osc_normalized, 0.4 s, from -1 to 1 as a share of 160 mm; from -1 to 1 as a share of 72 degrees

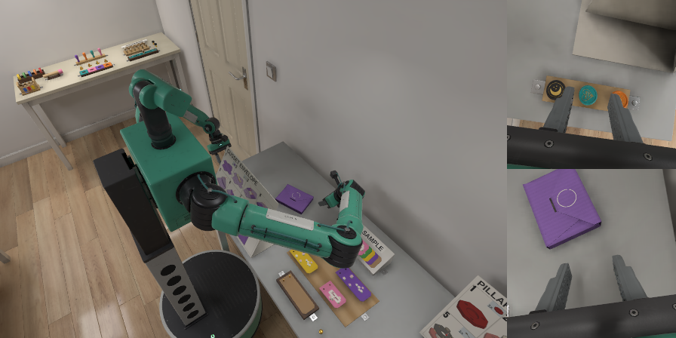R 601 -218 101, -4 58 -81, 100 8 0, 50. L 357 275 92, -1 -47 -88, -100 1 0, 42. Base. Camera -78 -850 1234, 33 62 -71, 84 -53 -8

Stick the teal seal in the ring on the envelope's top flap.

[0.002, 0.000, -0.001, 0.000, 0.000, 0.000, 0.08, 0.000, -0.036, -0.306, 0.000, 0.001, -0.001, 0.24, 0.000, 0.000, 0.000]
